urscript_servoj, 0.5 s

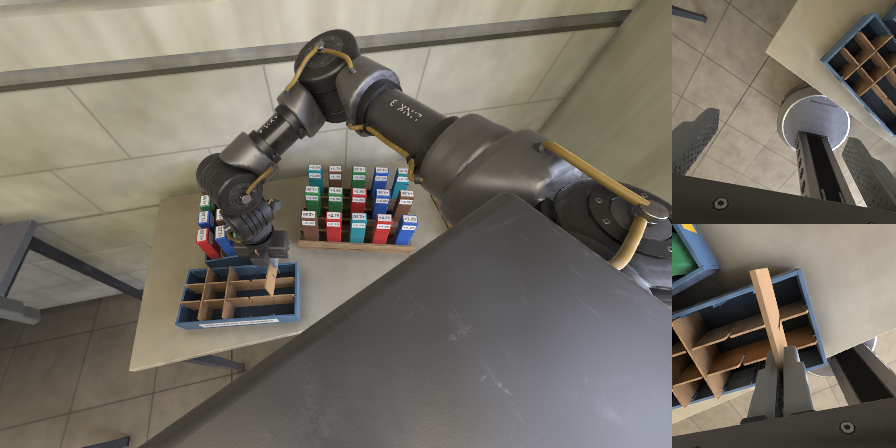R joints 88 6 -114 107 -68 -8 -135, 420 -62 1020, 0 -1 -100, -59 -81 1, 2. L joints 127 48 -122 126 -73 18 164, 430 330 1237, 0 0 -100, 0 -100 0, 110. Torso joints 936. Base. Head -35 57. Camera 108 -40 1618, 44 -31 -84, -57 -82 0
servoj([1.5388, 0.1080, -1.9818, 1.8643, -1.1865, -0.1448, -2.3498]) # right
rq_move(249) # right
servoj([2.2181, 0.8347, -2.1283, 2.1984, -1.2817, 0.3070, 2.8596]) # left
rq_move(0) # left
set_torso([0.936])
set_base([0.000, 0.000, 0.0000])
set_head([-0.6050, 1.0008])

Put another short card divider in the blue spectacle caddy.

servoj([1.4515, -0.1167, -2.0149, 1.4929, -1.1335, -0.0860, -2.5612]) # right
rq_move(254) # right
servoj([2.2181, 0.8316, -2.1267, 2.1998, -1.2807, 0.3082, 2.8641]) # left
